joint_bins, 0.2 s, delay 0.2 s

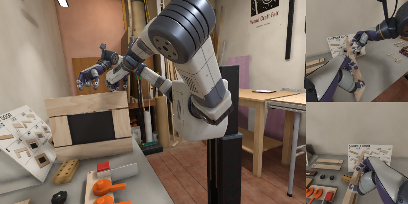R joints 134 42 -104 103 104 -51 79, 544 -46 345, 1 61 -79, 100 -1 0, 31, tips 15 15 125, 15 79 126, 6 44 74, -10 41 66, -22 39 59. L joints 140 38 -97 124 95 -55 109, 409 -28 329, 0 -62 -78, -100 0 0, 27, tips 16 -18 124, 15 -76 125, 6 -44 74, -10 -40 66, -21 -39 60. Torso joints 610. Base. Camera 359 720 386, -15 -97 -18, -98 16 -8

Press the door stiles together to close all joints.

140 138 130 151 127 123 145 84 128 128 128 128 128 128 128 128 128 128 128 128 128 128 128 128 128 128 129 128 128 129 78 129 125 128 130 129 127 128 128 128 128 128 128 128 128 127 129 128 128 128
